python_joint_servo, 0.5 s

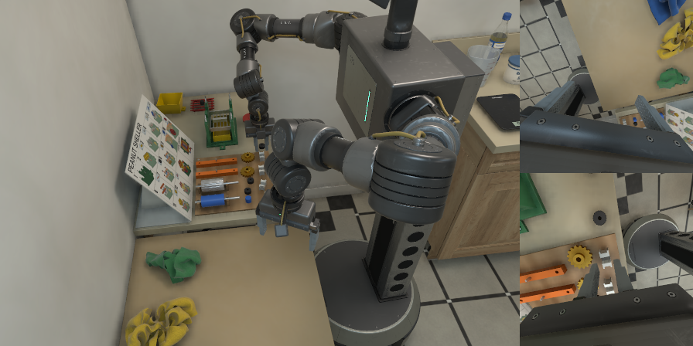R joints 84 41 -117 124 -66 -21 84, 374 -274 60, 0 0 -100, -100 6 0, 27. L joints 136 49 -130 132 -69 19 -136, 401 340 314, 1 0 -100, 84 -54 1, 110. Torso joints 850. Base. Camera 508 874 1059, -7 -71 -70, -99 16 -6
right.servo_j([1.467, 0.713, -2.050, 2.171, -1.150, -0.363, 1.462])
right.gripper.move(0.027)
left.servo_j([2.376, 0.859, -2.273, 2.309, -1.200, 0.328, -2.378])
left.gripper.move(0.110)
torso.move(0.850)
base.move(0.000, 0.000, 0.000)

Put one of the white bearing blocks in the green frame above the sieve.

right.servo_j([1.418, 0.708, -2.054, 2.124, -1.119, -0.395, 1.416])
left.servo_j([2.375, 0.858, -2.273, 2.308, -1.200, 0.328, -2.379])
